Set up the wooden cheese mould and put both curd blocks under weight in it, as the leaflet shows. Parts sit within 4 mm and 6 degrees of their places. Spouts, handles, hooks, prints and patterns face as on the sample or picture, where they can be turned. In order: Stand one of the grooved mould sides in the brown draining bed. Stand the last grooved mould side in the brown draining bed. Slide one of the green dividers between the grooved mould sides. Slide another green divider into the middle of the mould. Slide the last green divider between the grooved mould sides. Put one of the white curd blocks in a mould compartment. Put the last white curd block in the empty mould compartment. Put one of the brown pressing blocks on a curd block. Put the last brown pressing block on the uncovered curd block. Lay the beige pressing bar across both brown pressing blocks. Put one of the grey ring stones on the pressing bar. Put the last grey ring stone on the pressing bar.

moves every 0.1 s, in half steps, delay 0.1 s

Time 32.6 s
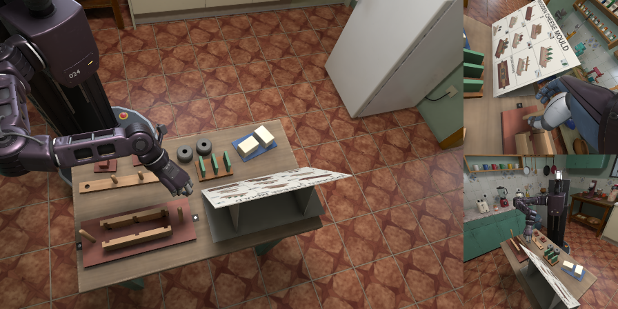C562 R487706330498600492588498453034t513516605i520563606m505563606r492534555l482533550e401658328

R542502558477466508500
R541504556477466506500
R542506558475466507500e547488536
R541510560476466505500
R541512560476466505500
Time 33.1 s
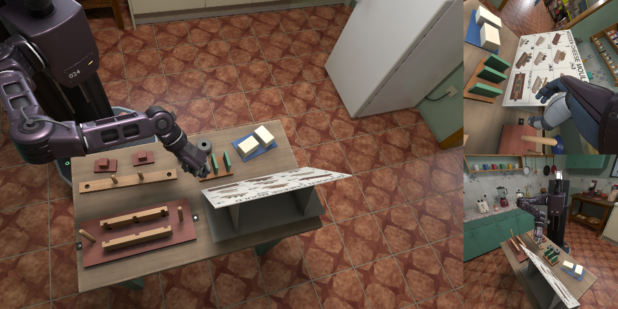C562 R497707343496596472598499481034t513516605i520563606m505563606r492534555l482533550e413656336

R541518560477466502500
R544526561476466500500
R544536561475466498500
R536550554477466497500
R530562546479468497500
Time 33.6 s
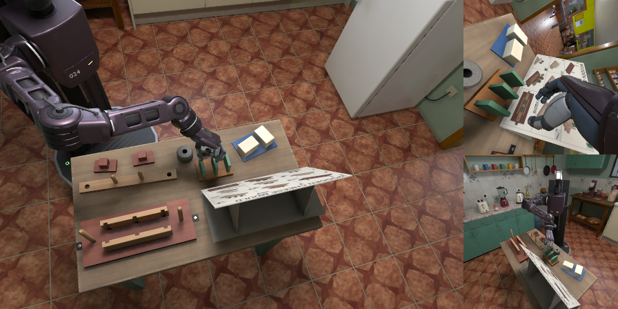C562 R508712356505588453600499509034t513516605i520563606m505563606r492534555l482533550e424658345

R518560529483476497500
R508548516488484497500
R501526506
R500510504497496499500
hold
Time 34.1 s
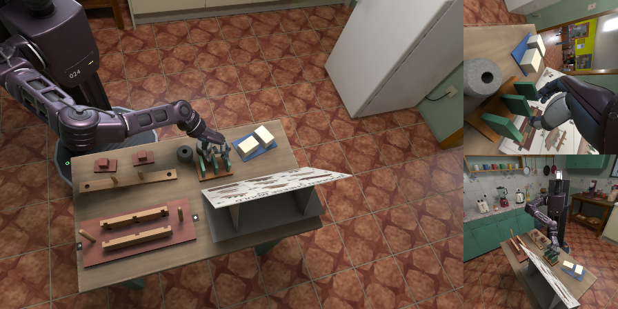C562 R513724362516581444596500527034t513516605i520563606m505563606r492534555l482533550e429665348

hold
R498498501
R498508501t500506500i500493500m500494500
R498522501
R498536501i500492499m500494499
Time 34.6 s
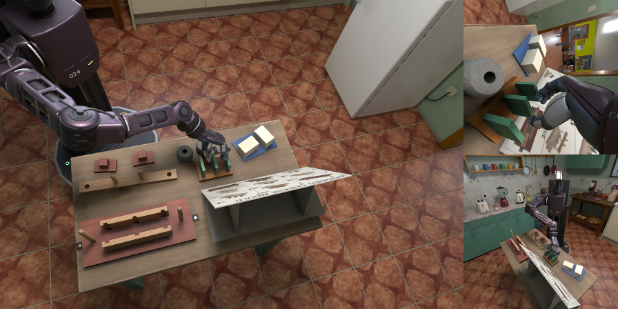C562 R513725362517581443596500528028t513519605i520559606m505560606r492534555l482533550e429665348

R499536503t500505499i500495499m500494499
R499528503t500505500
R499514503t500503499i499498499m500499499
Rt500502500i500499500m500499500
Rt500503499i500498500m500498500
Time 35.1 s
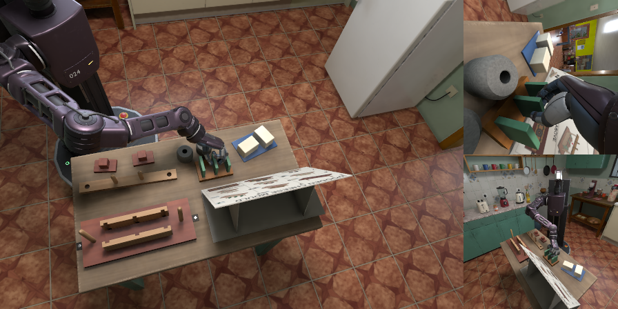C562 R513732362517581443596500528015t513525604i520552605m505553605r492534555l482533550e429670349

Rt501508498i500496499m500495499r500500498l500500498
Rt500504500i498497500m499497500r500501500l500500501
Rt500503501i498497500m499497500r500500501l500500501
Rt499502501m499497500
Rt499502501i499497500m499497500
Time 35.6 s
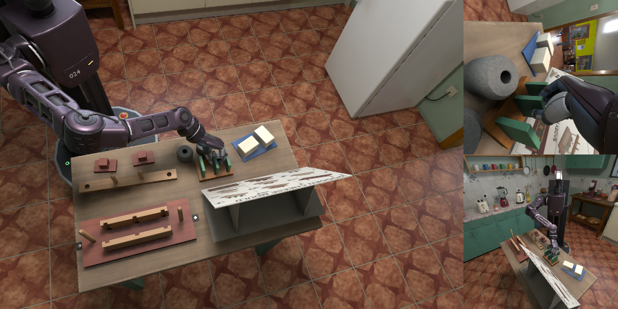C562 R513732362516581443596500528008t513529604i518549605m504550605r492534555l482533550e429670349

Ri499497500m499497500
Rt499504500m499497500
Rt500507499i499497500m499497500
Rt500510498m500496500
Rt500510497i500496499m501496499
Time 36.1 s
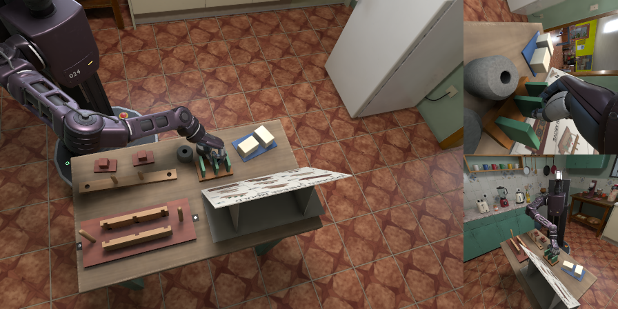C562 R513732363517581443596500528006t512529606i517548606m502548606r492534556l482533550e429670349

hold
hold
R500486500
R497468499
R492442493
R484422483501500497500
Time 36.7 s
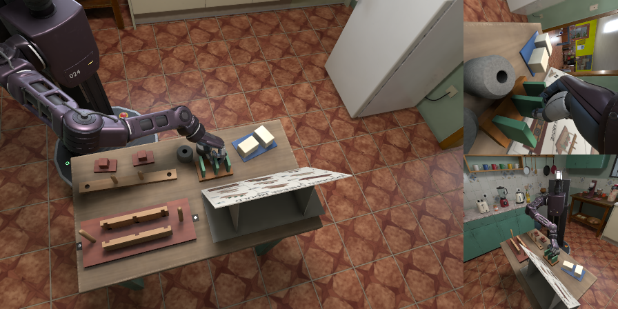C562 R513729362516581444596500528006t512530605i517548606m503548607r492534556l482533550e429668348

R470410463500500496500
R455410446501500493500
R444416431500500491500
R439424425500500491500
R435430420500500491500
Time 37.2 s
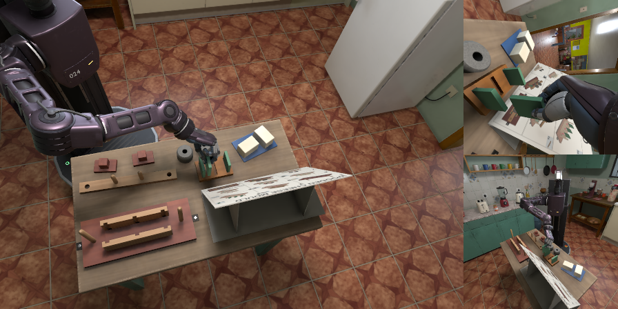C562 R505710352520580444596495528006t512530605i517548606m503548607r492534556l482533550e417656339

R434434418501500493500
R432440415500500491500
R430448411500500491500
R428466410500500491500
R428486410501500493500
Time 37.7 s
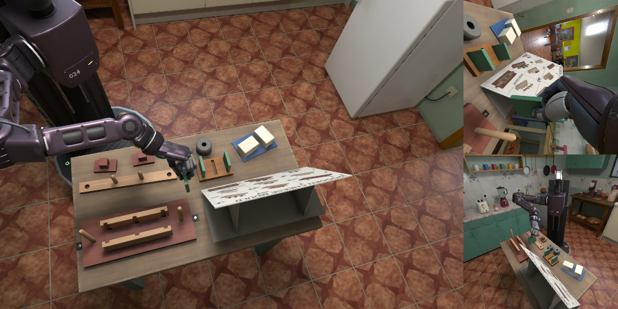C562 R489695331527579445595488528006t512530605i517548606m503548607r492534556l482533550e393650327

R434526418499502494500
R445562433499502494500
R465584457499500494500
R481584478500500496500
R493568494
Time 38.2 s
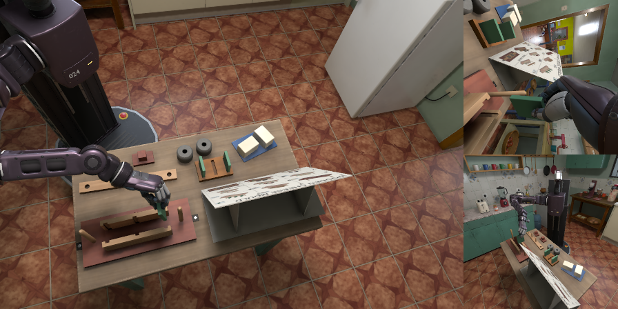C562 R474702313531577445594482528006t512530605i517548606m503548607r492534556l482533550e374659321

R497546499499500498500
R499524503
hold
R501500502
hold
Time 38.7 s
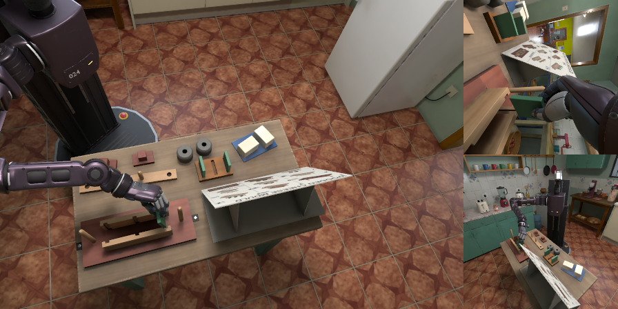C562 R473713312533577445594480528006t512530605i517548606m503548607r492534556l482533550e373666320

hold
R500506504499496498500
R500512504500492496500
R499512503
R499506503
R501502502505498502500
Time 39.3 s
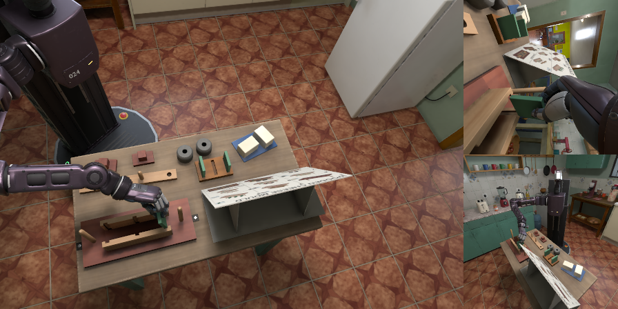C562 R474715312536576446593479531006t512530605i517548606m503548607r492534556l482533550e373668320

R500502500511498504500
R499500498
R497500499503500503500
R503500503498502510500
R511502506494502520500e541460508
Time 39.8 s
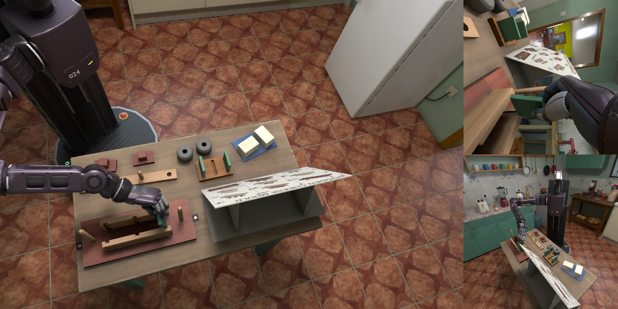C562 R473716312535579450593479531006t512530605i517548606m503548607r492534556l482533550e373666320

R517506508490500527500e552452511
R516508506492500526500e552460513
R511516506496500520500
R506524504498500510500
R502532504498500505500
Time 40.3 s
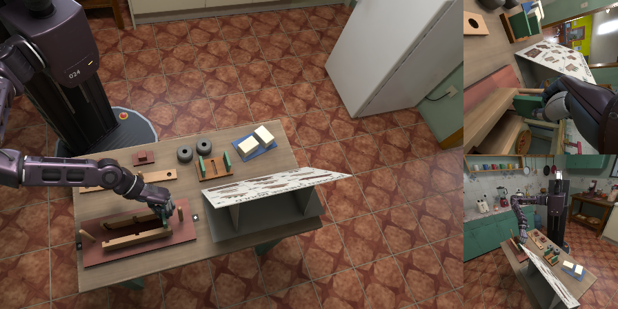C562 R476718312520582446595497531006t512530605i517548606m503548607r492534556l482533550e383658322

R501536502
R501534502
R499530503
R499524503
R501518502
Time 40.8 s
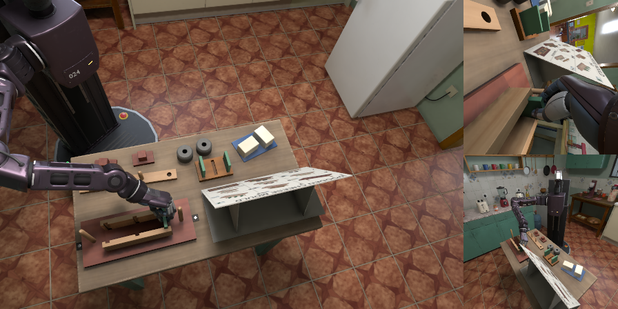C562 R476726312518582445595500531006t512530605i517548606m503548606r492534556l482533550e386663322

hold
hold
hold
R499502503t500501499i500499499m500499499
Rt500499500i500499500m500499500
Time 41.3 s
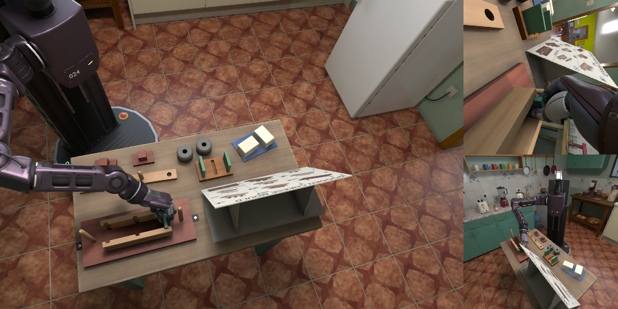C562 R476728312518582445595499531006t512529605i517548606m503548606r492534556l482533550e386664322

Rt500498500i500502500m500502500
R501498502t500497500i499504500m499505500
R501496502t500491499i499510499m500511499
R501492502t501487499i501514500m501514499
R499482503t501490499i502511500m502510499
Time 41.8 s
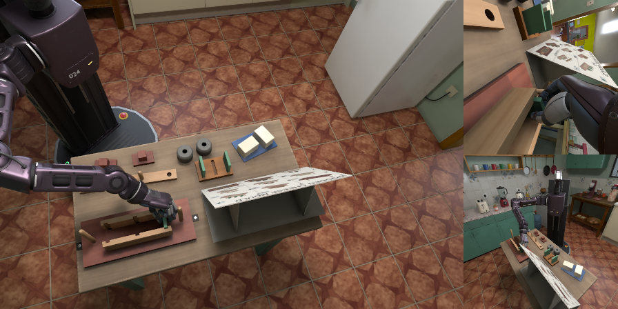C562 R476728312518582445595500531020t511523605i517555605m503555606r492534556l482533550e386664322

R501466502t501495500i503505500m501508500
R504438505t500499500m501506500
R508412507m501506500
R518396520t500501500
R534396535m500506501
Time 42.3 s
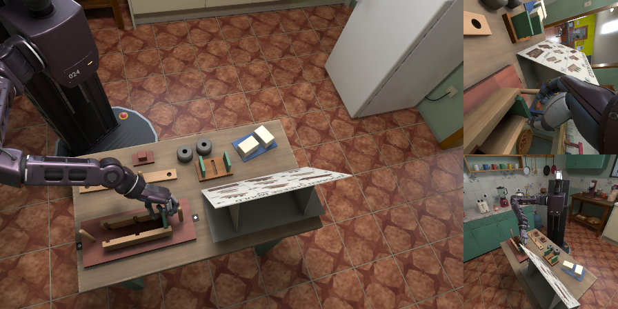C562 R476716313518582445595500531033t512515605i520562605m506560604r492534556l482533550e385658323

R553418557500502500500
R565450574m500499501
R572484584498502501500m500497500
R573510587497502499500
R572530586e588512539
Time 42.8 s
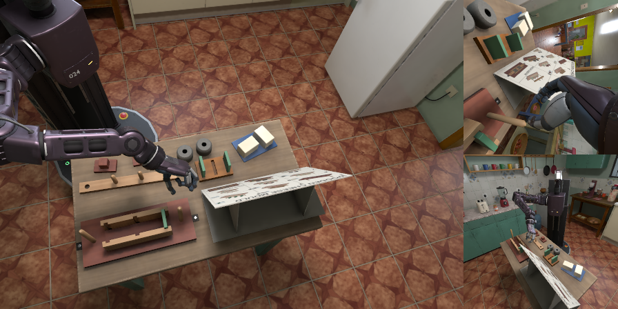C562 R490703328517581445595500530034t512516605i520562605m506564605r492534556l482533550e396648329

R572540584e591522544
R571546582500502500500e586528548
R569550583e584536554
R569550583
R568548581
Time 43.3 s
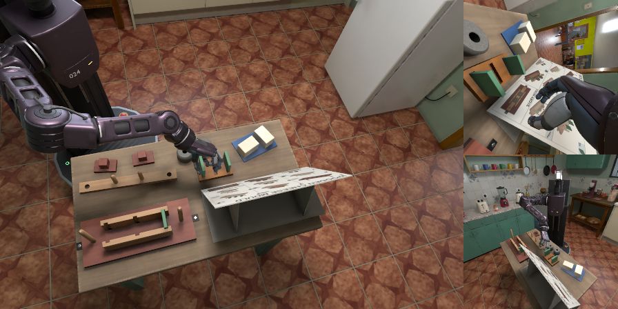C562 R506712346517581444596500529034t512516605i520562605m506563605r492534556l482533550e418653340

R565546578497500499500
R559542572
R546534556
R531522539
R515510519
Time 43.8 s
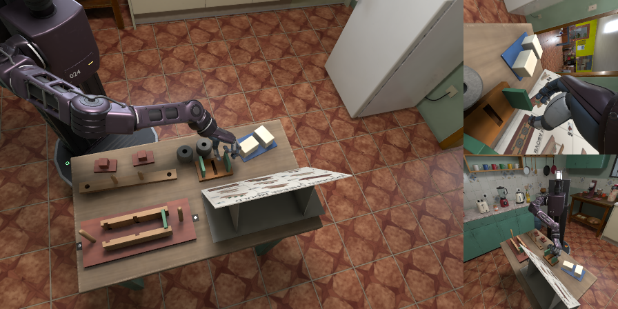C562 R522724364516581444596501528034t512516605i520562605m506563605r492534556l482533550e434663356

R506502508
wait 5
R498498501
hold
hold
R498500501
hold
R499508503t500505500i500495500m500490500
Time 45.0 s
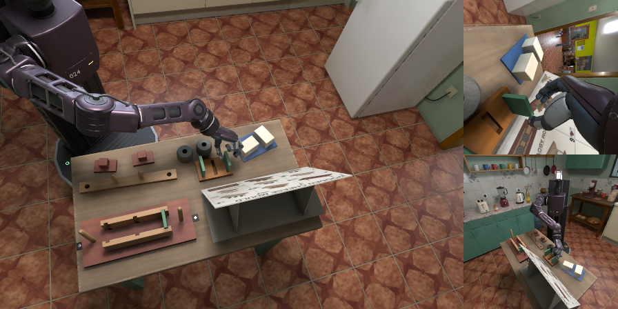C562 R523724365517581444596500528034t512516605i520562605m506563605r492534556l482533550e435665358

R499522503e502522499
R499534503t500505500i500494500m500495500e501536497
R501536502t500505500i500494500m500497500e501540497
R500528500t500505500
R499514503t500502499i500498499
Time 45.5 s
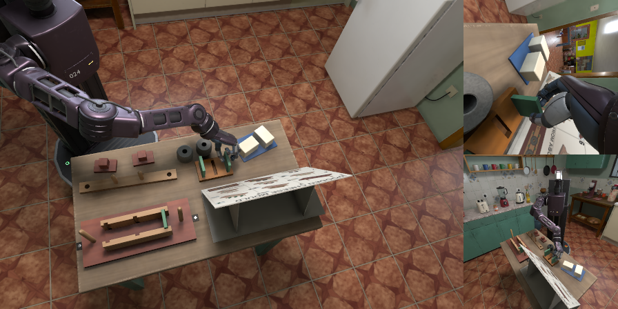C562 R523731365517581444596500529019t513523605i520555606m506554605r492534556l482533550e436671358

Rt501507498i500496499m499496499r500500499l500500499
Rt500502500i500499500m499500500
hold
Rt500501501i498497500m499497500l501500500
Rt500505500i498497500m499497500r500500501
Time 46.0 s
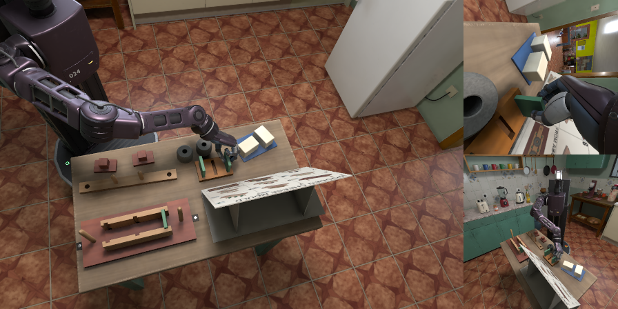C562 R523732366517581444596500528013t513527604i520552605m505552605r492534555l482533550e436672358

Rm499497500
Ri499497500m499497500
Rt500506499
Rt500508499m499497500
Ri500497500m499496500
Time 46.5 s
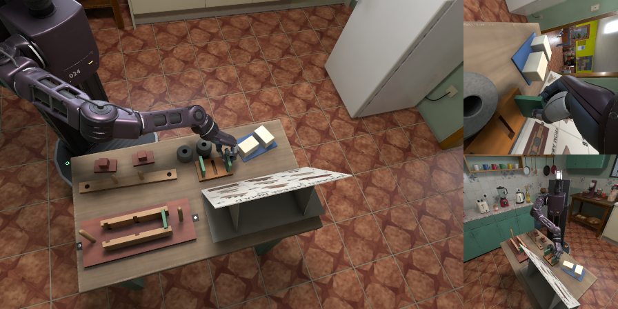C562 R523732366517581444596500529007t513530605i517549606m503549606r492533556l483533550e436672358

R500498500t500510498m500496499
Ri501496499m501494497
Rt500506498i500494498
hold
hold
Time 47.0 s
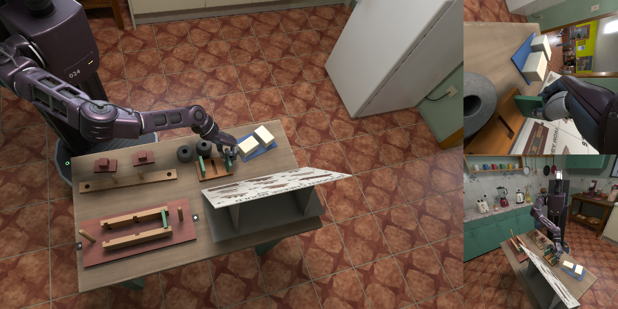C562 R523732366517581444596500529006t512530606i518548606m503549606r492533556l483533550e436672358

hold
R498486501
R498470501
R492444497501500497500
R482426489
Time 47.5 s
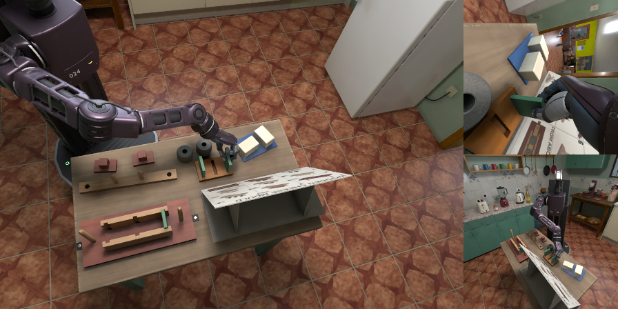C562 R523729365517581444596500529006t512529606i518548606m503548606r492533556l483533550e436671358

R462418469500500496500
R440424451500502496500
R424440436501502493500
R414454427501500493500
R408468424501500493500
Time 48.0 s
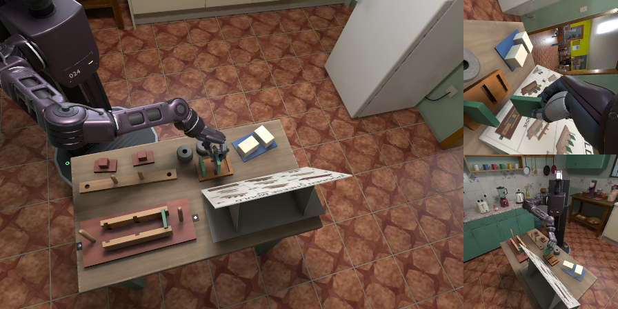C562 R511711355520580444596495528006t512529606i518548606m503548606r492533556l483533550e425658345

R405478423501500493500
R405486423501500493500
R405492423501500493500
R407494422501500493500
R407496422501500493500
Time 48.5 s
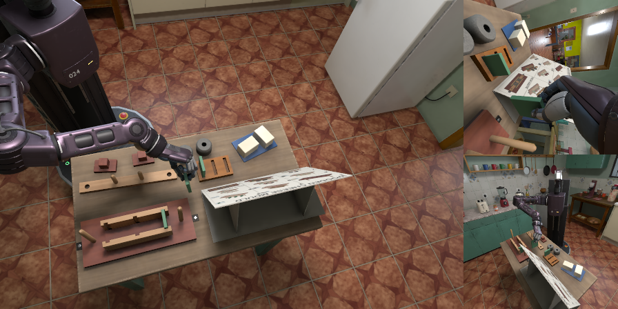C562 R488707336526579445595488528006t512529606i518548606m503548606r492533556l483533550e399656328

R407498422499500494500
R408500424499502494500
R408504424501502493500
R411508426502500495500
R419516434500500496500
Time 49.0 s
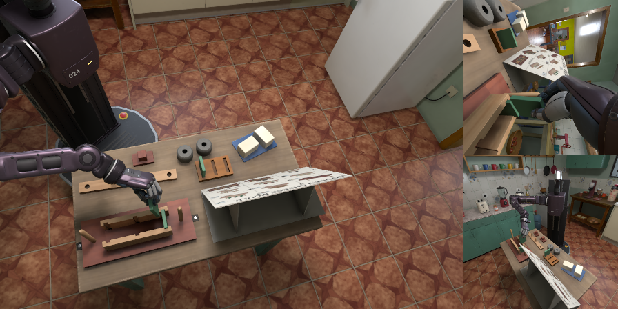C562 R466707317531578445594482528006t512529606i518548606m503548606r492533556l483533550e370660321

R434520447
R455524465499500498500
R475524479
R490516492
hold
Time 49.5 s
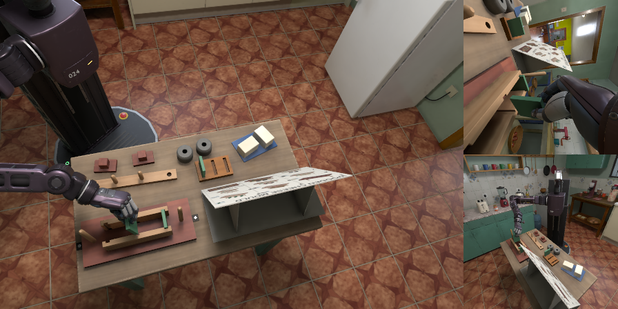C562 R454712306533577445594480528006t512529606i518547606m503548606r492533556l483533550e354665322

hold
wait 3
R503500503
hold
hold
hold
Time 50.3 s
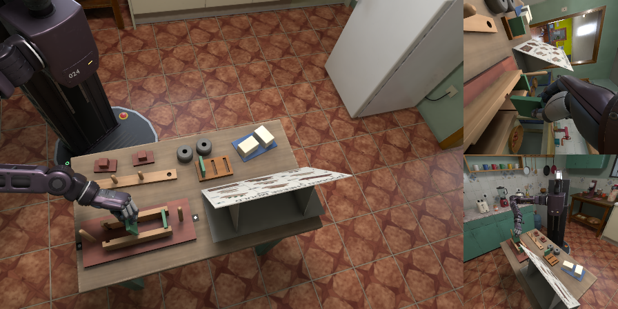C562 R454713306532577445594480528006t512529606i518547606m503548606r492533556l483533550e354665322

R500506504499502498500
R501512506
R501514506
R500508504
R501504502505500502500
R500502500511500504500
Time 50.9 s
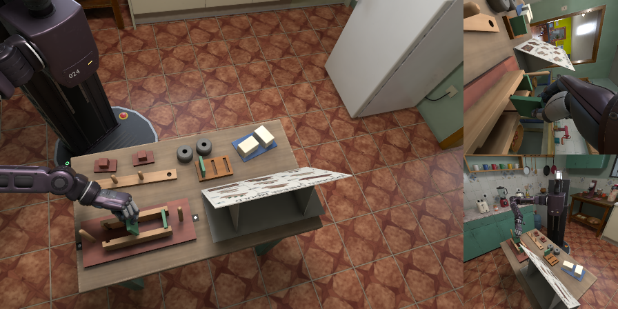C562 R454715307533577445594480527006t512529606i518547606m503548606r492533556l483533550e354667321

R499500498
R497500499503502503500
R504500500498502510500e515476500
R512502503494500520500
R518506505493500528500
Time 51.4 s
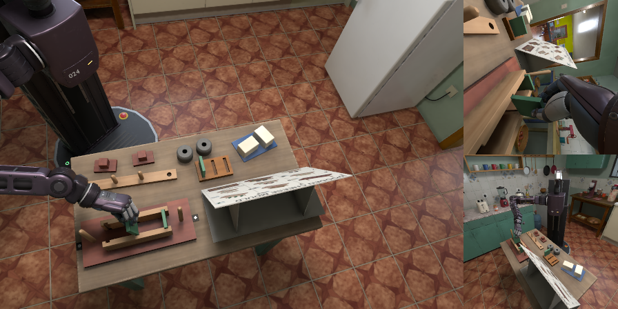C562 R454716306530580449595481526006t512529606i518547606m503547606r492533556l483533550e356664321

R517510508492500526500
R511516506493500519500
R507524506496500511500
R502534504
R501538502
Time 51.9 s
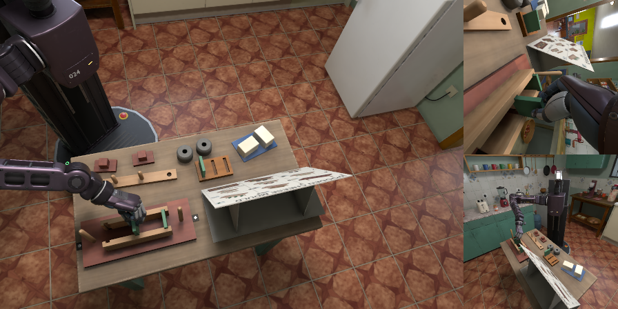C562 R457718307516581444596499527006t512529606i518547606m503547606r492533556l483533550e366658321

R499536503
R499528503
R499520503500500500500
R501516502
R501510502
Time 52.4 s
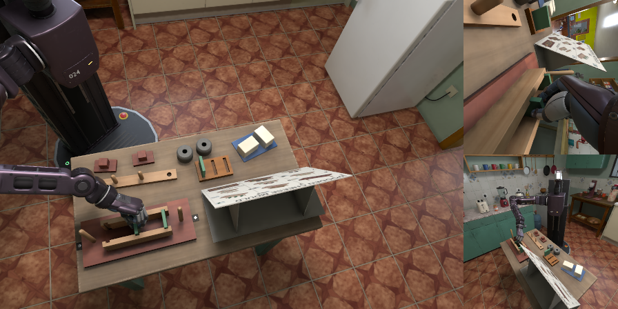C562 R457727307515582444596500526006t512529606i518547606m503547606r492533556l483533550e367663320

hold
hold
Rt500503499i500497499m500497499
R501502502t500501500i500499500m500499500
Rt500499500i500501500m500501500
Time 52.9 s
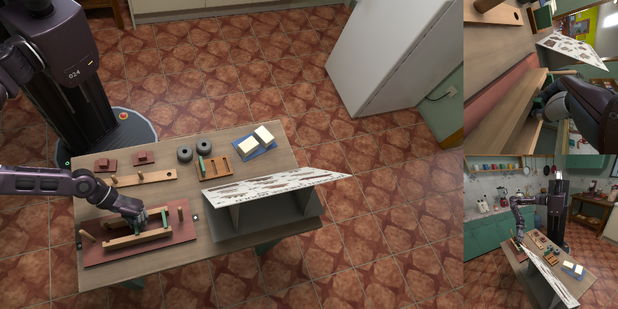C562 R457728307515582444596500526007t512528606i518547606m503547606r492533556l483533550e368664320

R501500502t500497500i500504500m500504500
R500496500t500496500i500506500m499506500
R501492502t501486499i500515500m500515500
R499480503t501489499i501512500m501512500
R503468507t501493499m502508500
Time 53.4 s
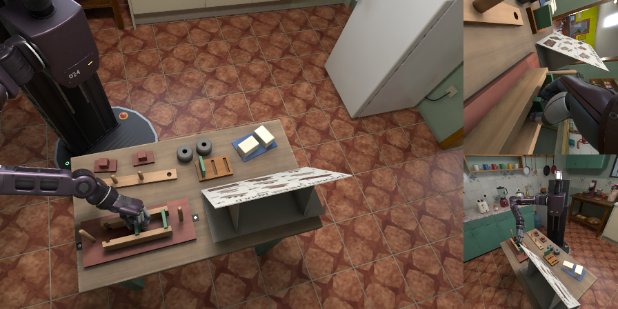C562 R457728307515582444596500526026t512519606i518558606m502558606r492533556l483533550e368664320

R521460526t500499499m502502499
R543460551
R564472576i501500500m501500500
R575484587
R578496594
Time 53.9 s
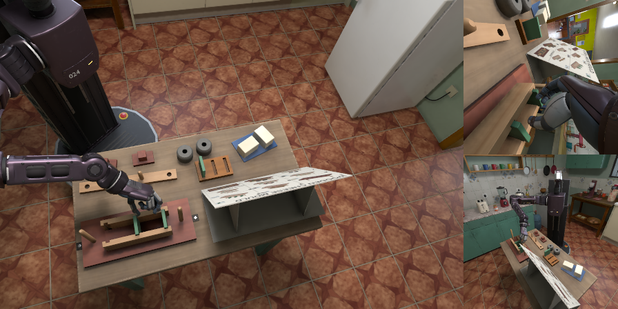C562 R464720315515582444596500526034t513516604i519563606m505562605r492533556l483533550e374659321

R581498595499498498500
R579500596
R580500593
R581504595e604500544
R578506594497498499500
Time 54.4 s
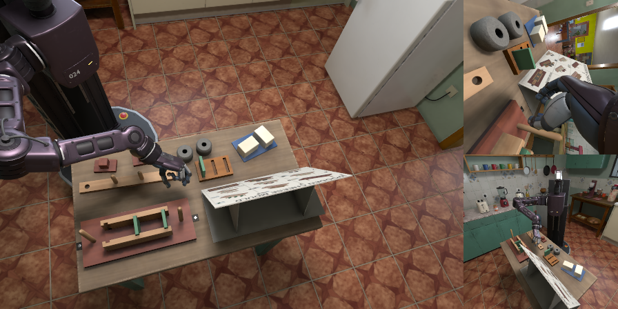C562 R483720337515581444596500527034t513516604i520562606m505563606r492533556l483533550e398660326

R575508591
R569512583
R551516562
R533518542
R515512519
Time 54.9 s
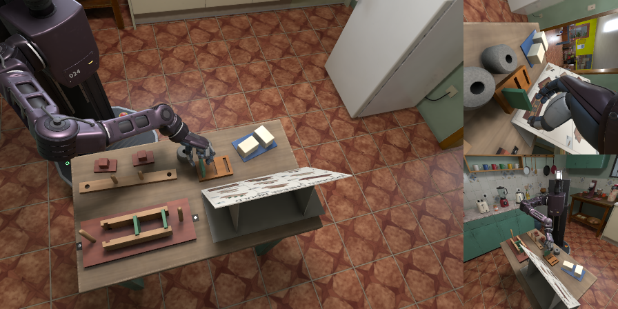C562 R500723357516581443596501528034t513516604i520562606m505563606r492533556l483533550e419662339

R506504508
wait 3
R498498501
R498500501t500505500i500493499m500494499
R496514502t500510500
R497530503t500504500i500494500m500495500
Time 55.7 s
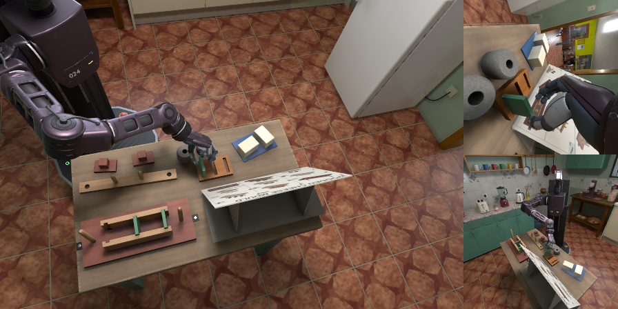C562 R502724359516581443596500528032t513517604i520561606m505561605r492533556l483533550e422664341

R497536503t500504500i500496500m500496500
R499534503t500503500i500496500m500496500
R499520503i500499500m500499500r500500499
R499508503t500508498i499497499m500497499r500500498l500500499
Rt500502500i500499500m500499500r500501500l500500501
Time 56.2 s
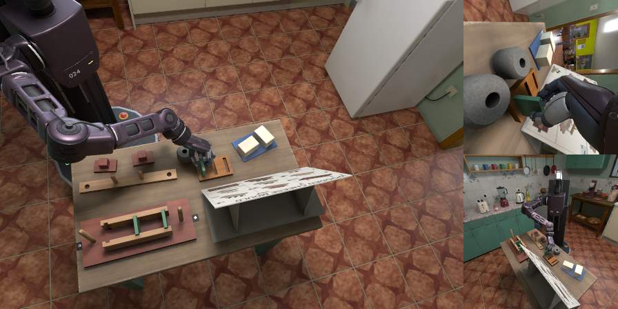C562 R502732359516581443596500528016t513525604i520553605m505554605r492533556l483533550e422668341

Rt500506498i500496499m500496499r500500499l500500499
Rt500499500i501500500m501500500r500500501l500500501
Rt500497501m500500501
Rt500498501i498497500m499497500
Rt500503501i498497500m499497500
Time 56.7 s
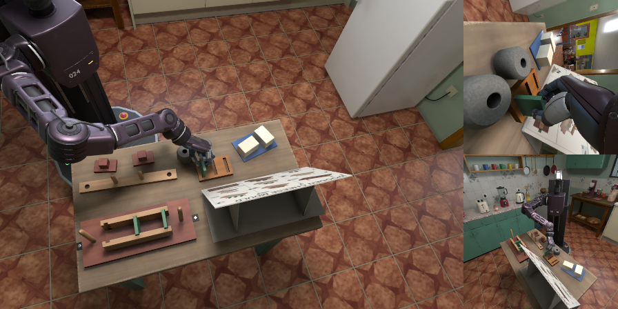C562 R502732360516581443596500528010t513529603i520551605m505552604r492534555l482533550e422669341

Rm499497500
Rt500504500i499497500m499497500
Rt500506500
Rt500507499i499497500m499497500
Rt500509498i499497500m499497500
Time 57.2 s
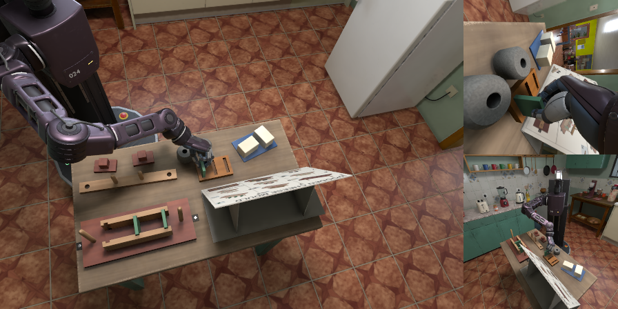C562 R502731360516581443596500528007t513529605i518549605m504549605r492534556l482533550e422668341

Rt501510497
Rt500508497i499496499m500496499
Rt500507498i500494498m501495498
hold
hold
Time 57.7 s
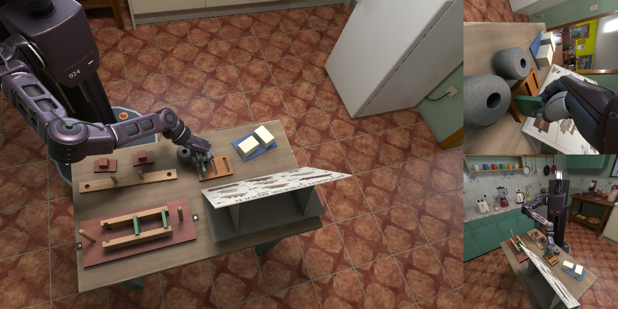C562 R502731360516581443596500528006t512530605i517549606m502549606r492534556l482533550e422668341

hold
hold
R498502501
hold
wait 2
R500484500
